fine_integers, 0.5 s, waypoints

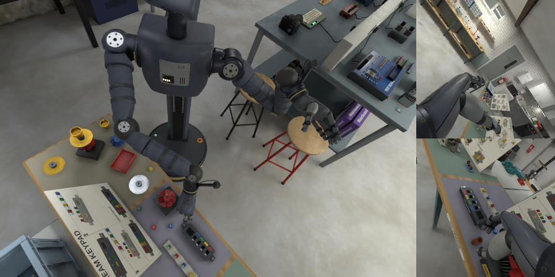R 604 128 885, 0 0 -100, 99 -11 0, 37, tips 15 21 124, 24 74 125, 6 73 125, -10 40 66, -22 39 59. L 429 485 1369, 100 -9 -3, -8 -99 14, 96, tips 15 12 123, 21 -106 124, 4 -106 125, -13 -107 122, -28 -104 102. Base. Camera 751 85 1847, -47 10 -87, -5 99 14
60428,12818,88451,-23393,-20937,-7,3729,1500,2108,12434,2371,7371,12526,608,7303,12526,-1004,4009,6562,-2169,3909,5908,42864,48503,136887,21523,579,20682,9600,1504,1197,12309,2112,-10565,12424,397,-10618,12530,-1256,-10691,12154,-2814,-10437,10222,0,0,0

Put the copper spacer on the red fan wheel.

60490,12755,85069,-23396,-20959,11,3454,1475,2274,12405,2370,7104,12526,607,7214,12580,-999,4002,6624,-2108,3906,5940,42874,48521,136890,21520,578,20686,9600,1503,1195,12310,2112,-10563,12425,397,-10616,12531,-1257,-10692,12153,-2815,-10436,10223,27,0,1
